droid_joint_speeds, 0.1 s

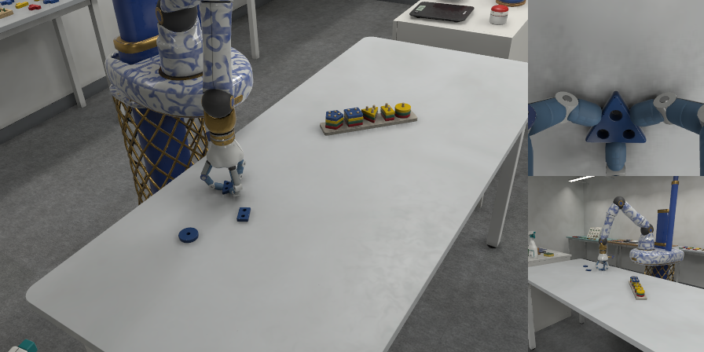R joints 10 48 -15 119 37 18 -101, 414 -147 -2, 0 0 -100, 71 71 0, 28, tips 0 -22 131, 19 11 131, -19 11 131. Torso joints 538. Base. Camera 1371 -798 833, -64 51 -57, 66 74 -7

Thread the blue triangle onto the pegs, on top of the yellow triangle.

[0.00, 0.00, 0.00, 0.00, 0.00, 0.00, 0.00, 0.92, 0.000, 0.018, -0.008, 0.000, 0.000, 0.000, 0.000, 0.000, 0.000, 0.000, 0.000, 0.000, 0.00]
